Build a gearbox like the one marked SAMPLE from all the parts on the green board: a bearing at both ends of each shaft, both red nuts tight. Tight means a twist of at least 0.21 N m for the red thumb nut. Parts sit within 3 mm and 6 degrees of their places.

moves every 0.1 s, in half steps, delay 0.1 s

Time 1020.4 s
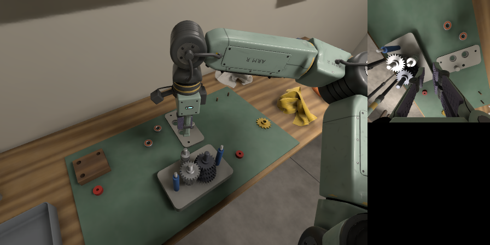C549 R503601339500600500489500599019e592556332

R500514540500538500540e497516510
R501516539502538499540
R500516537503538500540
R498516538501538502540
R500518540501538502540
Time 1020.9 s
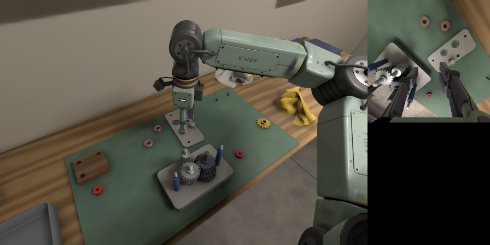C549 R503605350500600500527500596058e591559334

R500520537500538500540
R500520537500538500533
R500520537500538500500
R500522537502536499500
R500526537502538499500
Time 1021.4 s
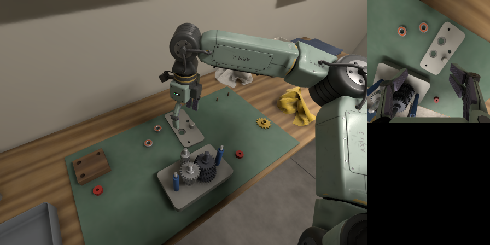C549 R503610359500600499555501584098e589560335

R500528537501538502500e493516508
R500530537501538502500e496536515
R500536537501538502500e495538516
R499542536500538500500e492530513
R500546527500532500500
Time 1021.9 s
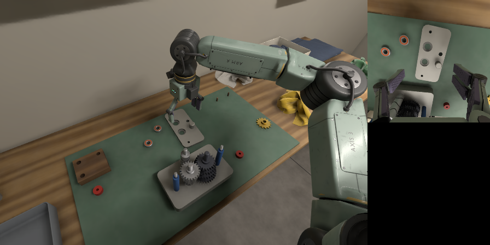C549 R503619370500600500582500557104e587567338

R499542513502520499500
R501534504
R500518500501502502500
hold
hold
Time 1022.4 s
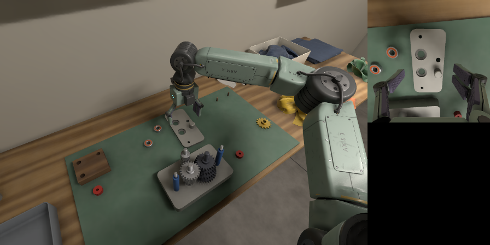C549 R503627372500600500589500546104e587569339

hold
hold
R499512498
R499524496
R499542496
R499552498
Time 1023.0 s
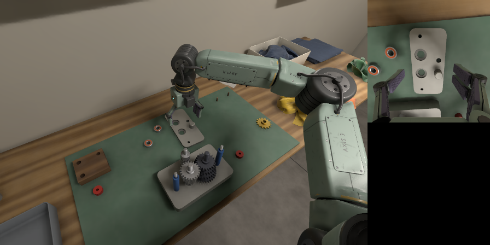C549 R503630372500600500589500546104e587571340

R499546498
R500532500500498500492
R500518500
R500510500500500500500
hold
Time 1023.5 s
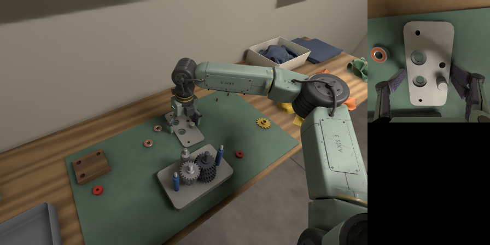C549 R503639372500600500588500547096e588575341

hold
R500498500500500500485
hold
hold
R501500502
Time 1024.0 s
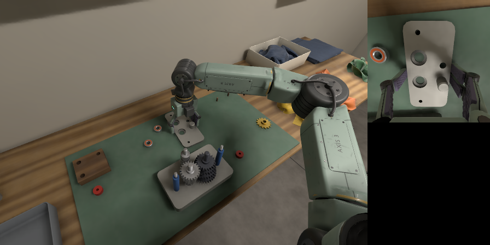C549 R503639371500600500588500547092e588575341

hold
hold
R500498500
R500486500500496500500
R500470497500490500500
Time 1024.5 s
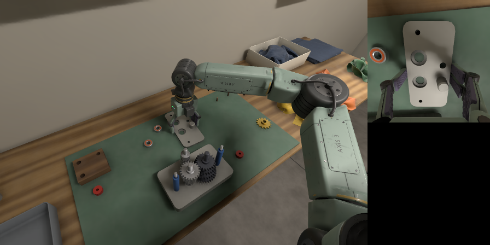C549 R503639372500600500588500547092e588575341

R501450487500480500500
R502436476500468500500
R505436469500462500500
R506442468500462500500
R505450466500462500500
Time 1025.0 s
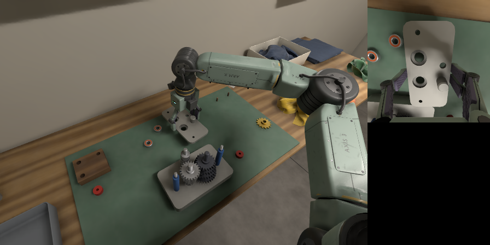C549 R503626367500600500574500567092e590569338

R506452464499462498500
R504454462499460498500
R506458464500462500500
R506462464500462500500
R506460461500460500500
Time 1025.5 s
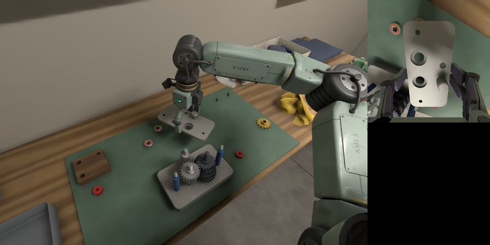C549 R505615357500600500546500589092e592565336

R506462461500462500500
R506464461499462498500
R506464461499462498500
R506464458500460500500
R508466457498462501500
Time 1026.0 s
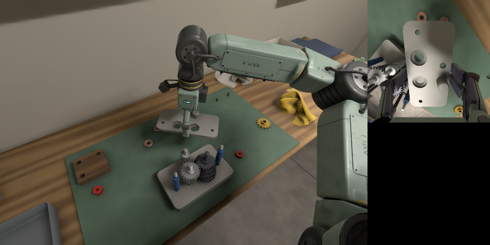C549 R506605347500600500513500599092e594563335

R508468457499462498500
R506470454499460498500
R506470451500460500500
R508472450500462500500
R510476446500462500500
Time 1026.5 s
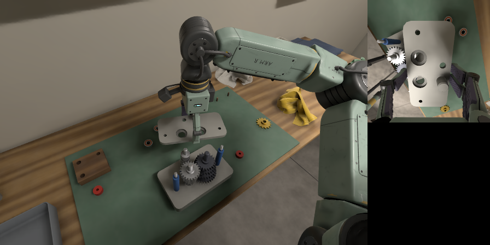C549 R508598335500600501477499597092e595562334

R509486441499462498500
R507500442497464500500
R505524456497468500500e504514505
R504542472500474500500e515504497
R502540489500486500500e515498494
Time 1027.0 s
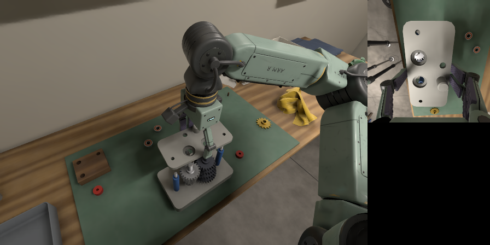C549 R511599322500600500448500585092e596564335

R500524497
R501510502
hold
hold
hold
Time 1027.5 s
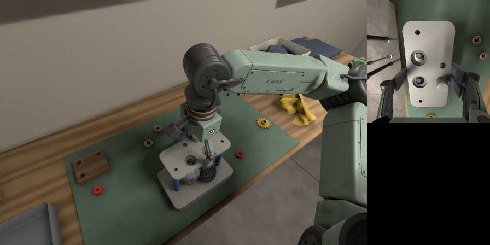C549 R511604321500600500444500583092e598565334

R500498497
R501500494500504500500
R501504494
R502506496
R500508497
R500508500
